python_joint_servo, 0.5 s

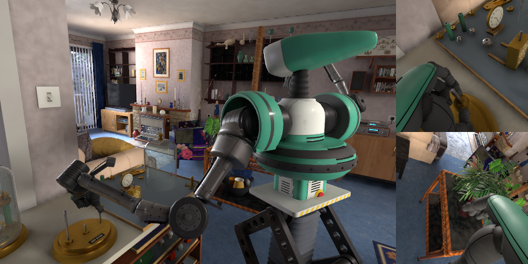R joints 102 78 -40 99 -94 112 -163, 380 -426 1332, 0 -1 -100, 100 -1 0, 96, tips 15 -12 123, 21 106 124, 4 106 125, -13 107 122, -28 104 102. L joints -14 37 58 88 71 -87 -26, 295 597 897, 2 -35 -94, -99 -16 4, 11, tips 17 -28 106, 18 -63 108, 6 -44 67, -10 -42 59, -21 -41 54. Torso joints 296. Base. Camera -447 641 1332, 85 -48 -22, -48 -87 4
right.servo_j([1.778, 1.353, -0.697, 1.719, -1.642, 1.959, -2.837])
right.gripper.move(0.096)
right.move_thumb(0.015, -0.012, 0.123)
right.move_index(0.021, 0.106, 0.124)
right.move_middle(0.004, 0.106, 0.125)
right.move_ring(-0.013, 0.107, 0.122)
right.move_little(-0.028, 0.104, 0.102)
left.servo_j([-0.240, 0.643, 1.010, 1.539, 1.237, -1.526, -0.448])
left.gripper.move(0.011)
left.move_thumb(0.017, -0.028, 0.106)
left.move_index(0.018, -0.063, 0.108)
left.move_middle(0.006, -0.044, 0.067)
left.move_ring(-0.010, -0.042, 0.059)
left.move_little(-0.021, -0.041, 0.054)
torso.move(0.296)
base.move(0.000, 0.000, 0.000)

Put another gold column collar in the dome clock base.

left.servo_j([-0.222, 0.597, 0.952, 1.445, 1.212, -1.434, -0.549])
left.gripper.move(0.009)
left.move_thumb(0.018, -0.029, 0.106)
left.move_index(0.018, -0.060, 0.107)
left.move_little(-0.021, -0.041, 0.053)
